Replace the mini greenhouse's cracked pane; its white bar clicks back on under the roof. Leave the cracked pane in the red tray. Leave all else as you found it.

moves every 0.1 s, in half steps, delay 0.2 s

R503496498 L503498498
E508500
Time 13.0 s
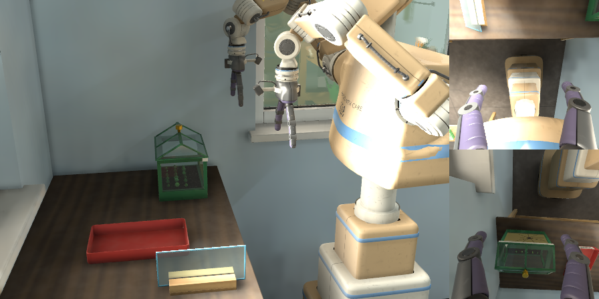C520 R510605676500600500516500401126t500426646i500574647e561524695 L539605573500600500484500599126t500575646i500426647e561524522

E528500
E558500
E590500
E619500
E642501
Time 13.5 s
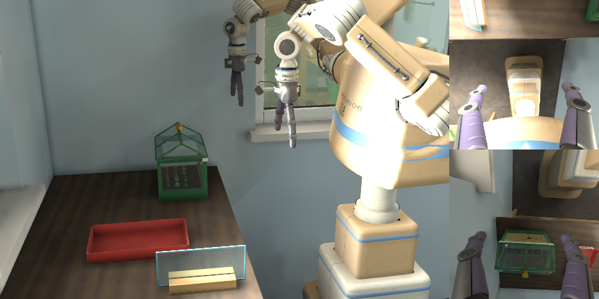C520 R510605676500600500516500401126t500426646i500574647e561524695 L540605573500600500484500599126t500575646i500426647e561525522

E655501
E658501
R502498498 E652500
E635500
E609500
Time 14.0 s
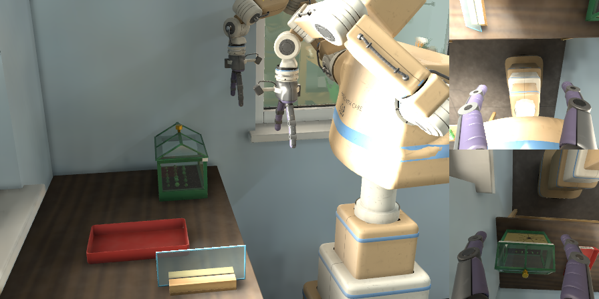C520 R510605676500600500516500401126t500426646i500574647e561524695 L540605573500600500484500599126t500575646i500426647e561525522

E577500
hold
hold
hold
hold
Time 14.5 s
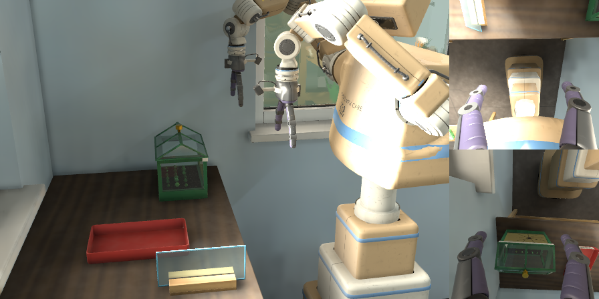C520 R510606676500600500516500401126t500426646i500574647e561524695 L540605573500600500484500599126t500575646i500426647e561525522

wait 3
R503494497 L503496497
R503486497e499488496 L503488497e498494501
R503474497e500472494 L503476497e497482503
R504462499e499458493 L503462497e497470503
R504452499e501450492 L502452499e498462504
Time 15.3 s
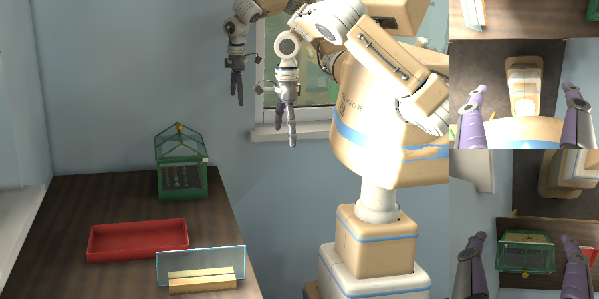C520 R510605676500600500516500401126t500426646i500574647e561524695 L540605573500600500484500599126t500575646i500426647e561524522

R503442497e501446489 L503444500e502456506
R502444499e501448492 L504446499e504456505
R502452499e499454493 L503452497e501458504
R503456497e498456494 L503456497e500462503
R503456497e499458496 L503458497e498464504
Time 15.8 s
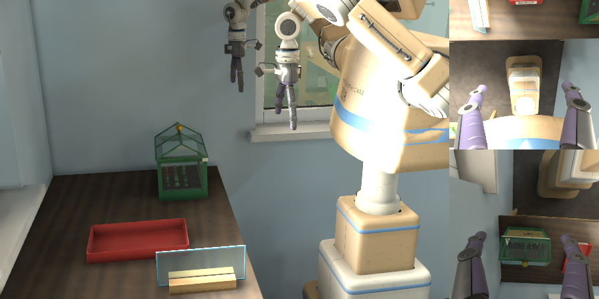C520 R510592676500600500516500401126t500426646i500574647e562510693 L540592573500600500484500599126t500575646i500426647e561513522

R503458497e497458497 L503460497e497464503
R503458497e497458497 L503460497e497462503
R503456497e497458497 L503458497e498462504
R503454497e499458496 L503456497e500462503
R503456497e497458497 L504458499e500462503
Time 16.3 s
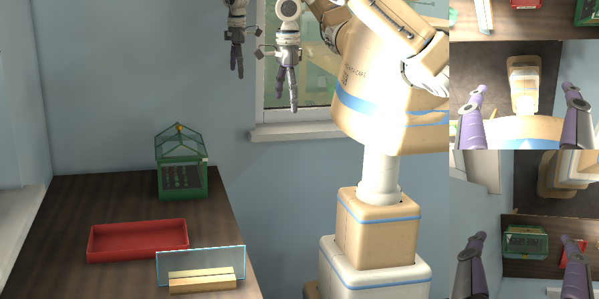C520 R510581676500600500516500401126t500426646i500574647e563498692 L540581573500600500484500599126t500575646i500426647e561503522

R502454499e497456497 L503456497e498460504
R503456500e496456495 L503456497e498462504
R504458499e496456495 L503458497e497464503
R503466497e494462500 L503466497e493468504
R503476497e493472501 L504478499e491478502
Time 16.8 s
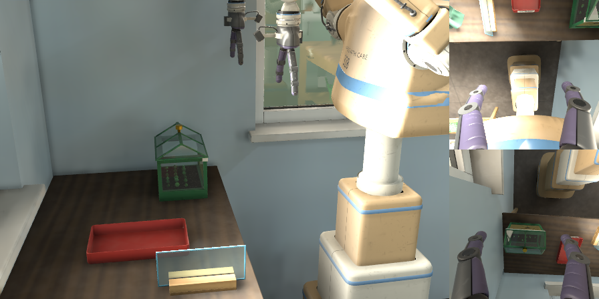C520 R510570676500600500516500401126t500426646i500574647e563487692 L539570573500600500484500599126t500575646i500426647e561492522

R503490497e494488500
hold
hold
hold
L503496497
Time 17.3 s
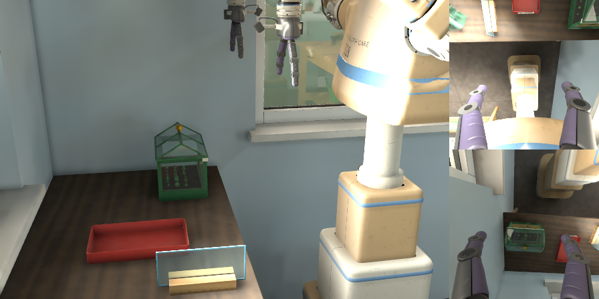C520 R510566676500600500516500401126t500426646i500574647e563481692 L540566573500600500484500599126t500575646i500426647e559487522

R508496494 L498500494501502502500t500492500i500508500
R523496483500496500500e503506510 L486514486500506503500t500488500i500512500e499502496
R541496468500492500500e511510519 L471532475500512506500t500489500i500511500e495504491
R561496454500488500500e521506519 L452552462499518511500t500491500i500511500
R568494447500486500500e524500513 L437566451500524513500t500494500i500511500
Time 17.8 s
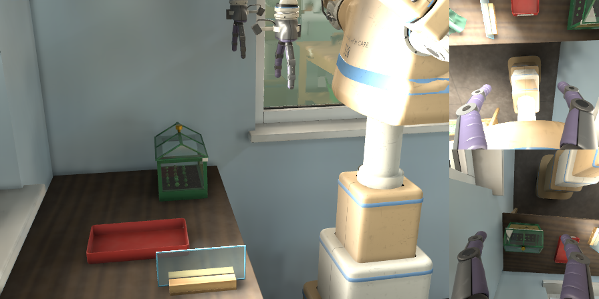C520 R513566674500600500518500402126t500426646i500574647e563481693 L537568571499600500487500599113t500565646i500436647e559487521

R558494454500490500500 L428574443502526514500t500495500i500511500
R541496468500492500500 L424578441500528516500t500495500i500511500
R521498485 L421582441501530517500t500493500i500511500
L420582442503530516500t500492500i500511500
R503496497 L421580441503528516500t500492500i500511500
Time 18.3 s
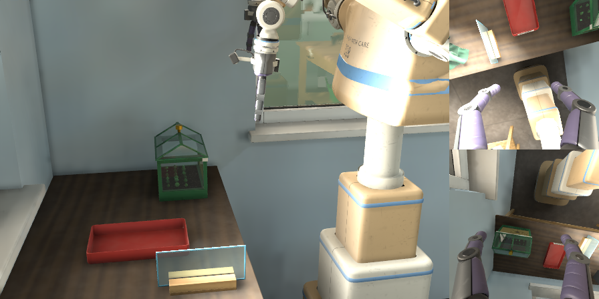C520 R526565664499600501527501404126t500426646i500574647e569481696 L518587558488599501510500599087t500555646i500451647e553496514

L424578441504528517500t500492500i500512500
L427576444506528516500t500492500i500511500
L435568448504524515500t500492500i500505500
L451552460505518512500t500491500i500504500
L467532473502512509500t500489500
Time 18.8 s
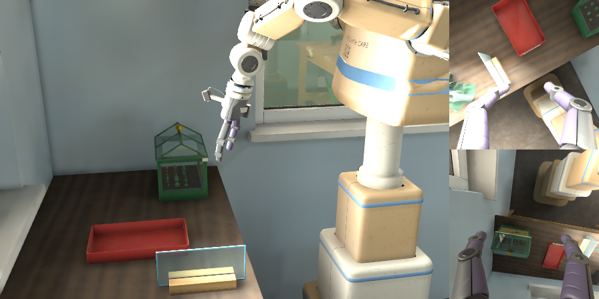C520 R526565663500600500527500404126t500426646i500574647e570481697 L497609544477597509535499594058t500542646i500468647e547511503

L486512486501506504500t500493499i500514497
Lt500499500i500502500
Lt500498500i500499500
hold
R503498497 L502498499501500502500
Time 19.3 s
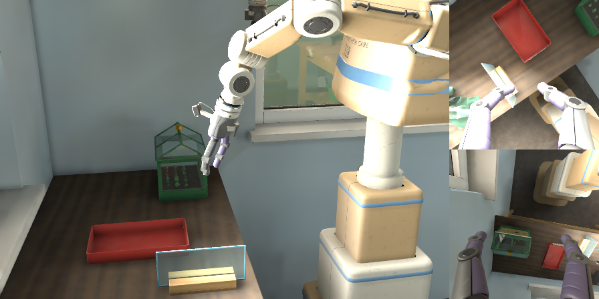C520 R526565664500600500527500404126t500426646i500574647e570481697 L491615539474596512542500591040t500532646i500475646e546517500

hold
B501500497
L504496499 B504501489
B507502480
B510502470
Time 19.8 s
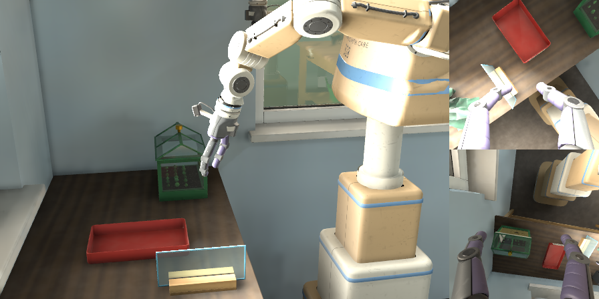C520 R527565664500600500527500404126t500426646i500574647e570481697 L490615540473595513543500590042t500530646i500472647e545518500

B514503460
B517503452
B519504445
B522504436
B524504430
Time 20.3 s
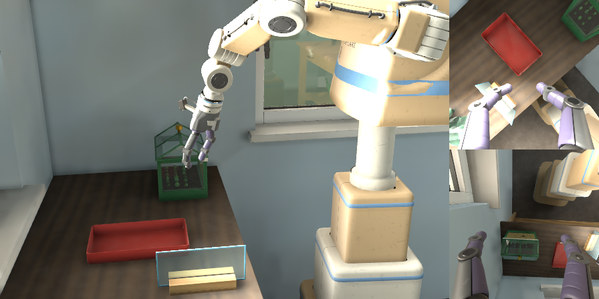C520 R532565672500600500513500401126t500426646i500574647e578481699 L479615555475595517555500584042t500530646i500472647e530518506

B526504426
B527505422
B527505421
B528505418
B529505418
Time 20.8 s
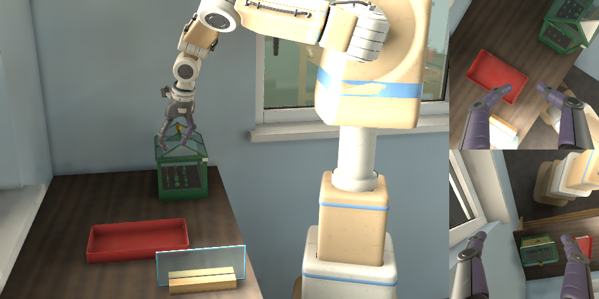C520 R546565686500600500486500401126t500426646i500574647e597481699 L463615587481596523575500566042t500530646i500472647e500518526

B528505420
B527504422
B526504425
B525504430
B523504435
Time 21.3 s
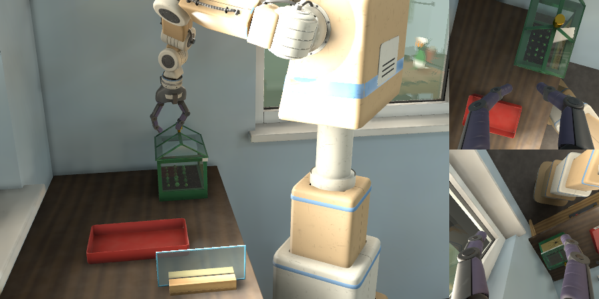C520 R565565697500600500457500410126t500426646i500574647e618481694 L457615627488596527591500540042t500530646i500472647e474517558

B520504441
B517504450
B515503458
B512502467
B508502477
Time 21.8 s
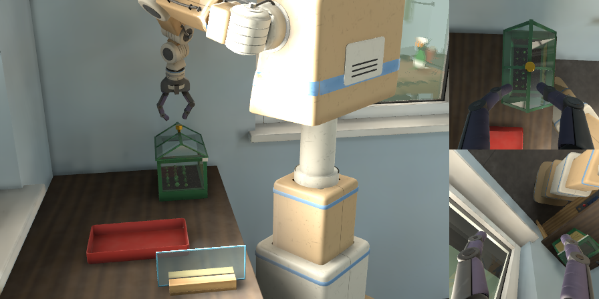C520 R580565701500600500438500421126t500426646i500574647e632481686 L459615656495596529598500520042t500530646i500472647e460517586

B504501486
hold
hold
hold
hold
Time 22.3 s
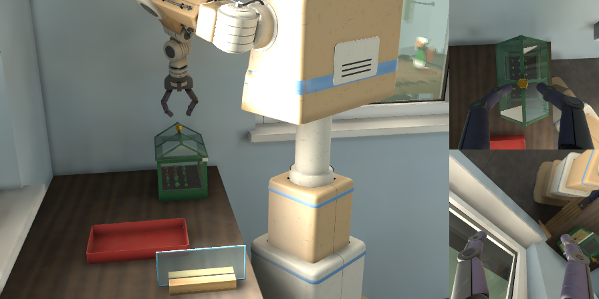C520 R585565701500600500434500425126t500426646i500574647e637481683 L462615664496595529599500514042t500530646i500472647e458517596

hold
hold
hold
hold
hold
hold
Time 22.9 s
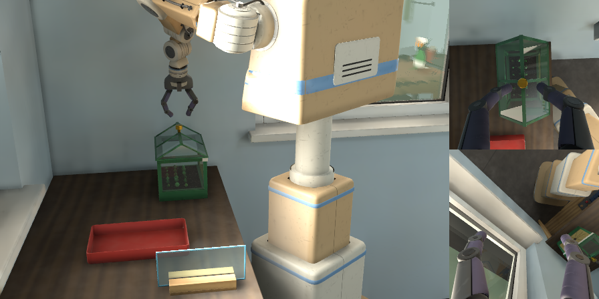C520 R585565701500600500434500425126t500426646i500574647e636481683 L462615664496595529599500514042t500530646i500472647e458517596

L498526498t500496500i500503500e497532504
L494552501500500502500t500494500i500505500e500556512
L496554499t500494500
L500540498t500494500i500505500
L499520496t500494500i500505500
Lt500494500i500505500
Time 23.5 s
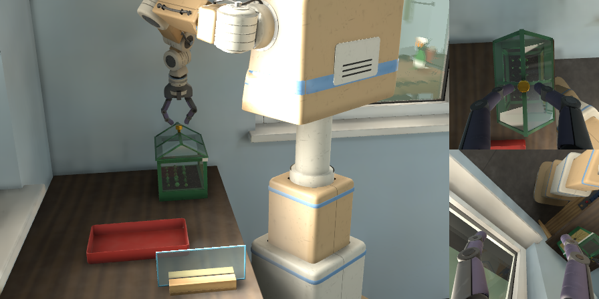C520 R585565701500600500434500425126t500426646i500574647e636481683 L461624664496596529599500514033t500525646i500475647e457525598

Lt500494500i500505500
Lt500494500i500505500
Lt500498499i500502499
Lt500489495i500516494
Lt500479490i500529486
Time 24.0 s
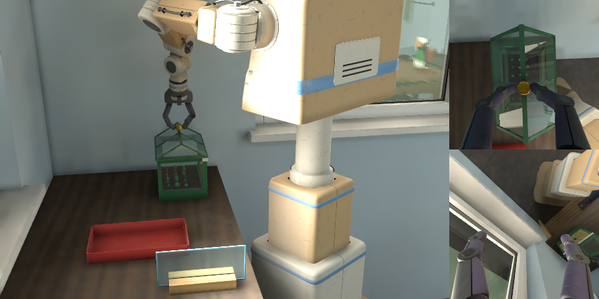C520 R585565701500600500434500425126t500426646i500574647e637481683 L461627664496595529599500514020t500518647i500481647e458527598

L502494498t500473486i500537479
L502476498
L499458494i500537479
L486444482500496500500
L465440466500492500500
L438450444500484500500
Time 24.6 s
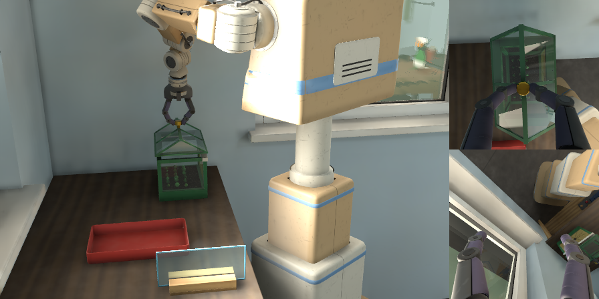C520 R585565701500600500434500425126t500426646i500574647e637481683 L460621664495595529599501514017t500515646i500482646e457525597

L415464424500478498500
L404484414500476498500e445496422
L402498414500476500500e449512422
L406512413500476500500
L408524415500478500500e465528434
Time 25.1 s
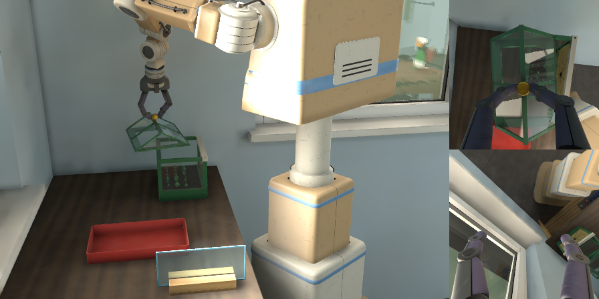C520 R585565701500600500434500425126t500426646i500574647e637481683 L440613647491595529595500531017t500515646i500482646e445517581

L413542421500478500500e470546441
L424562431498480500500
L450584454498486502500
L477602477500494502500
L495616493
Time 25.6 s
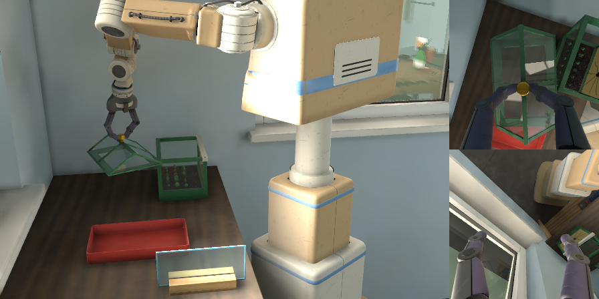C520 R585565701500600500434500425126t500426646i500574647e637481683 L417625627486596525587500549017t500515646i500482646e436526563

L502618500
L504606499
L506586499
L506556501
L506532501
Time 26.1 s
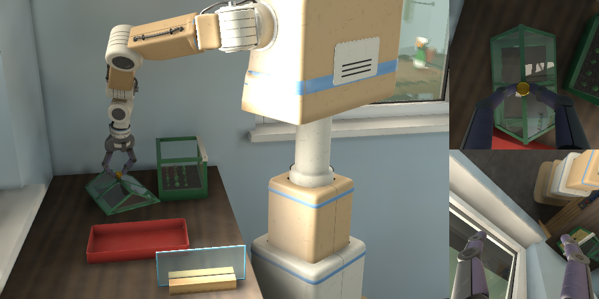C520 R585565701500600500434500425126t500426646i500574647e637481683 L415655625485596525587500550017t500515646i500482646e439547569

L504512501
hold
hold
L502496498
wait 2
L502494498
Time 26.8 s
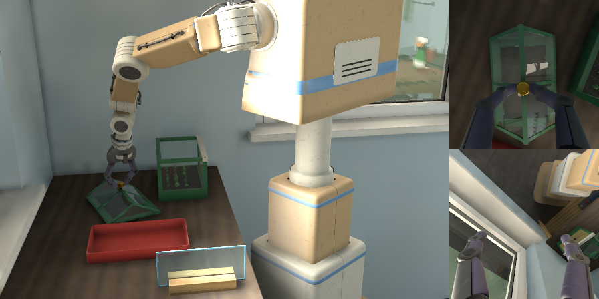C520 R585565701500600500434500425126t500426646i500574647e637481683 L416662625485595526587500550017t500515646i500482646e442554571

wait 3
Lt500487495i500521492
L502490498t500499500i500501500
L502470498t500502500i500498500
L504446499t500504500i500496500
L517420508500502500500t500510499i500492499
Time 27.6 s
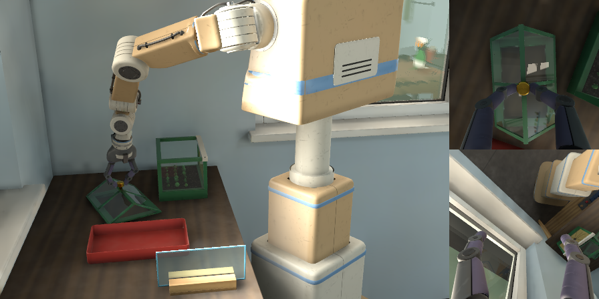C520 R585565701500600500434500425126t500426646i500574647e637481683 L416661625485595526587500550018t500516646i500481647e442553571

L537406519500506500500t500510500i500493500
L563414538500510500500
L586434553498516498500
L599456564498518498500
L606470567500518500500
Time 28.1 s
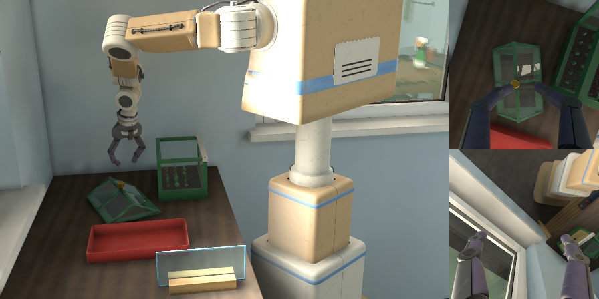C520 R585565701500600500434500425126t500426646i500574647e637481683 L423642630485595527589500546036t500527646i500474646e438539569

L608482567500518500500
L608490567500518500500
L608498569500520500500
L608502569500520498500
L605506565500518498500
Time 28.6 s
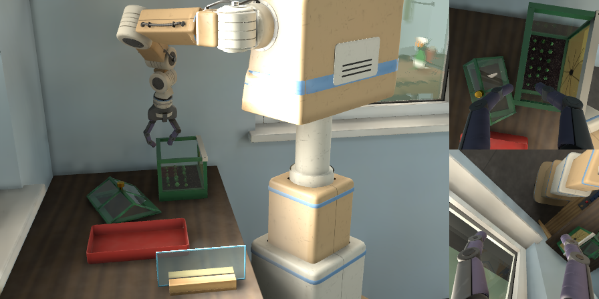C520 R585565701500600500434500425126t500426646i500574647e636481683 L450635648490595528595501531037t500528646i500474646e446536585

L597508560502516500500
L572506543502512500500
L550504528500510500500
L524502513
hold
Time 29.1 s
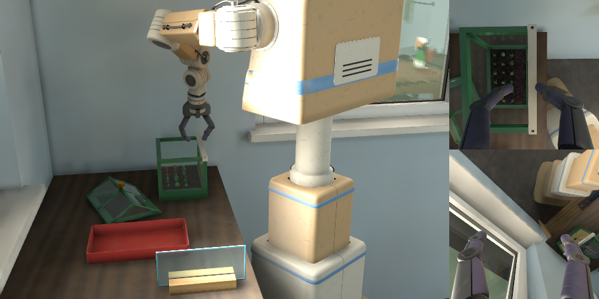C520 R585565701500600500434500425126t500426646i500574647e636481683 L476637665495596529599500516037t500528646i500474646e462540602

L499498496502500500500
hold
L499496496
hold
hold
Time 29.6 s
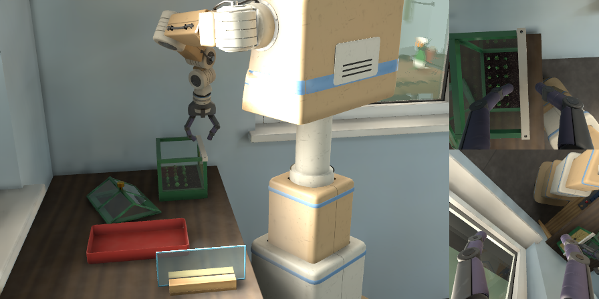C520 R585565701500600500434500425126t500426646i500574647e636481683 L480638667496595529599500514037t500528646i500474646e465541604

hold
L497496496
hold
hold
L499498496
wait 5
L501518496t500495500i500504500
L501536496
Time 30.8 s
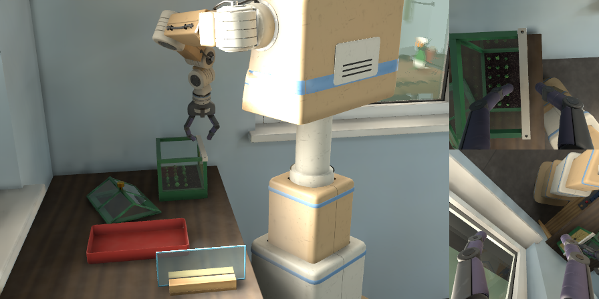C520 R585565701500600500434500425126t500426646i500574647e636481683 L479638667496595529599500514037t500528646i500474646e465540603

L501538496t500495500i500504500
L501528496t500495500i500504500
L499514496t500495500i500504500
L499502496t500495500i500504500
Lt500495500i500504500
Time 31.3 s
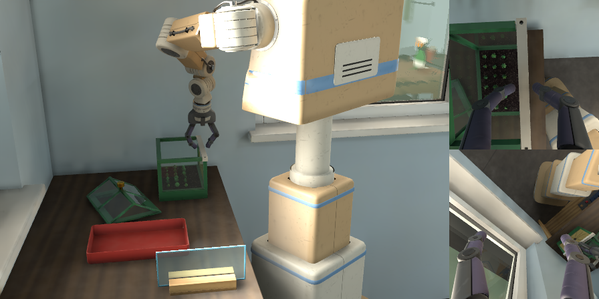C520 R585565701500600500434500425126t500426646i500574647e636481683 L479646667496596529599500514027t500521646i500478646e467546604

Lt500495500i500504500
Lt500495500i500504500
Lt500501500i500504500
Lt500493497i500510496
Lt500478489i500531484
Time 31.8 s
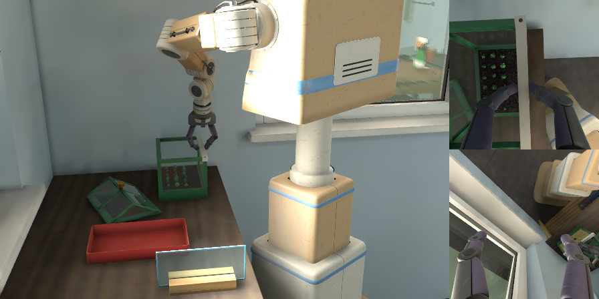C520 R585565701500600500434500425126t500426646i500574647e636481683 L479646667496595529599500514016t500516646i500484647e467546604

L500494498t500465479i500545468
L500490498t500463475i500547463
L499486496i500548463
L499482496
L499480496
L501480496i500548462
hold
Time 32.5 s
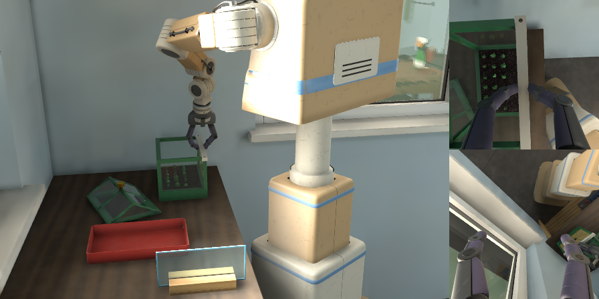C520 R585565701500600500434500425126t500426646i500574647e636481683 L479646667496596529599500514011t500512645i500485646e467546604

hold
hold
hold
hold
hold
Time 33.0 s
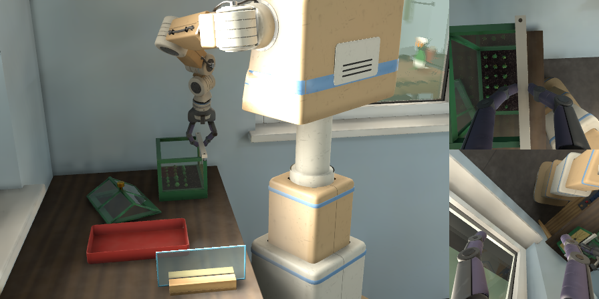C520 R585565701500600500434500425126t500426646i500574647e636481683 L479644667496595529599500514011t500512645i500485646e466544604

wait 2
L502498498
hold
L501496496
hold
L499490496
L499480496
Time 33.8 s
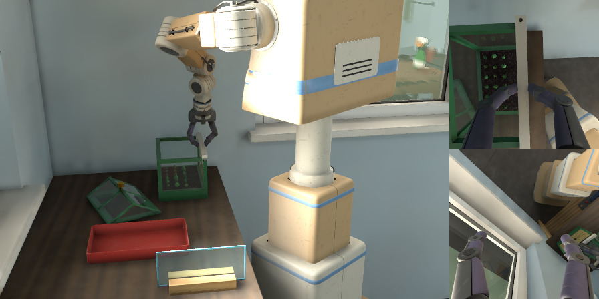C520 R585565701500600500434500425126t500426646i500574647e636481683 L480644667496595529599500514011t500512645i500485646e466544604

L489476495
L471480494
L444488489
L415494485
L409500484
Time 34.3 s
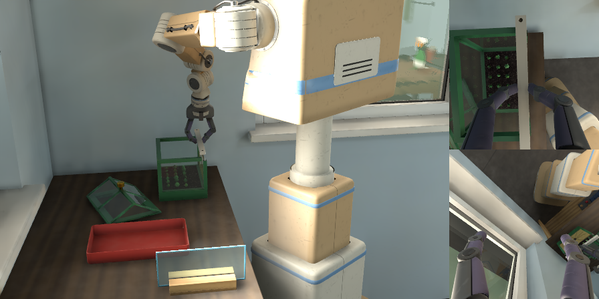C520 R585565701500600500434500425126t500426646i500574647e636481683 L477640666496595530599500514011t500512645i500485646e464542603

L425506486
L454512490
L479516495
L496512497
hold
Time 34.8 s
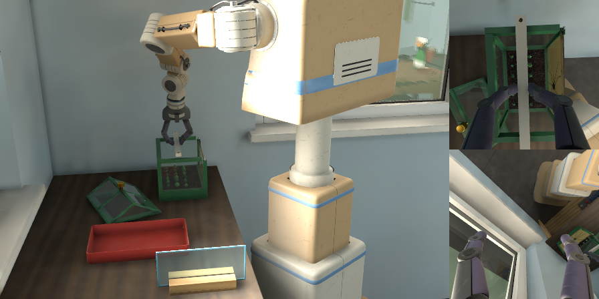C520 R585565701500600500434500425126t500426646i500574647e637481683 L458641663496596529599500514011t500512645i500485646e458542597

hold
L499498496
hold
Lt500481491i500529485
L501496496t500500501i500501500
L501484496t500502500i500498500
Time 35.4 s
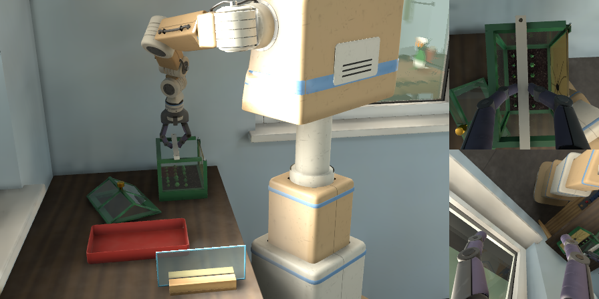C520 R585565701500600500434500425126t500426646i500574647e637481683 L457643663496595529599500514010t500512645i500485646e458544597

L499464496t500504499i500497500
L510456499t500507499i500495500
L533466502t500508500i500494500
L561488504i500496500
L588512509t500502501
